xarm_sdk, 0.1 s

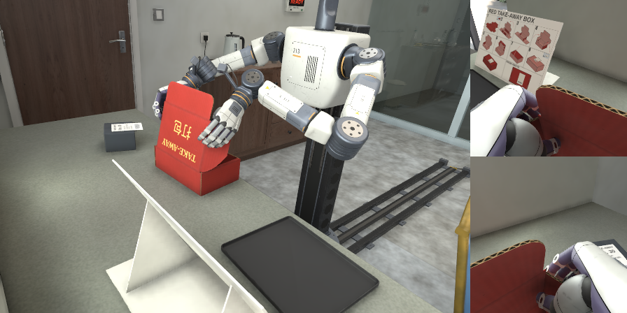R 647 -140 987, 48 43 -76, 70 -71 4, 11, tips 15 34 124, 21 59 125, 3 59 126, -13 58 123, -28 56 109. L 634 76 987, 52 -38 -76, -62 -78 -4, 15, tips 13 -32 125, 21 -62 125, 5 -62 125, -13 -64 122, -28 -65 110. Base. Camera 1142 823 1366, -58 -69 -44, -78 62 6
right.set_servo_cartesian([647.3, -139.9, 987.0, 177.1, -40.1, 46.7])
right.set_gripper_position(95)
right.move_thumb(15.1, 33.5, 124.1)
right.move_index(21.0, 59.2, 124.6)
right.move_middle(3.1, 59.2, 125.6)
right.move_ring(-13.3, 58.3, 122.5)
right.move_little(-28.1, 56.5, 109.5)
left.set_servo_cartesian([634.1, 76.4, 987.3, -177.1, -40.3, -40.5])
left.set_gripper_position(137)
left.move_thumb(13.4, -31.8, 124.6)
left.move_index(21.3, -62.2, 125.0)
left.move_middle(4.5, -62.4, 125.0)
left.move_ring(-12.8, -64.4, 122.3)
left.move_little(-28.2, -65.3, 109.5)
base.move(0.0, 0.0, 0.0)

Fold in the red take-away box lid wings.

right.set_servo_cartesian([621.1, -139.4, 966.1, 172.5, -43.6, 50.1])
right.set_gripper_position(76)
right.move_thumb(15.1, 33.7, 124.1)
right.move_index(21.0, 57.3, 124.6)
right.move_middle(3.2, 56.6, 125.4)
right.move_ring(-13.2, 55.7, 121.5)
right.move_little(-28.0, 56.4, 109.4)
left.set_servo_cartesian([608.8, 73.5, 966.4, -172.3, -43.9, -43.7])
left.set_gripper_position(70)
left.move_thumb(15.4, -40.9, 122.6)
left.move_index(21.3, -60.6, 125.3)
left.move_middle(4.5, -60.9, 124.7)
left.move_ring(-12.1, -62.0, 121.2)
left.move_little(-27.4, -64.1, 108.7)
base.move(0.1, 0.0, 0.0)
